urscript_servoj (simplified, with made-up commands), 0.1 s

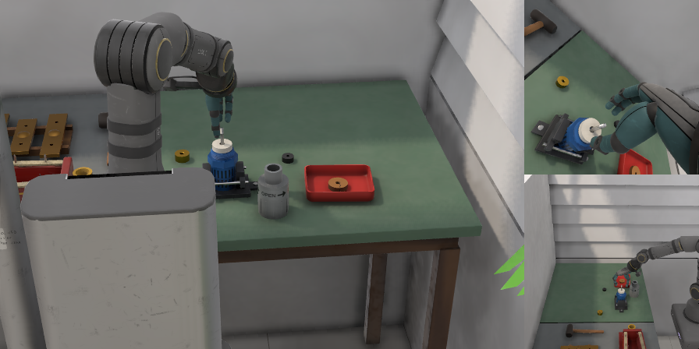R joints 61 0 40 120 9 24 -13, 462 -132 144, 0 0 -100, 96 -27 0, 46, tips 13 10 104, 21 69 105, 5 69 105. Torso joints 475. Base. Camera -970 -88 935, 84 -7 -53, -9 -100 -1
servoj([1.0669, -0.0065, 0.6928, 2.0974, 0.1614, 0.4117, -0.2282])
rq_move(110)
set_thumb([0.013, 0.010, 0.104])
set_index([0.021, 0.069, 0.105])
set_middle([0.005, 0.069, 0.105])
set_torso([0.475])
set_base([0.000, 0.000, 0.0000])

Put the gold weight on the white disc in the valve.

servoj([0.9717, 0.1275, 0.7064, 2.0015, -0.0678, 0.4004, -0.0412])
rq_move(91)
set_thumb([0.013, 0.007, 0.104])
set_index([0.020, 0.072, 0.105])
set_middle([0.005, 0.072, 0.105])
set_base([0.000, 0.000, -0.0003])
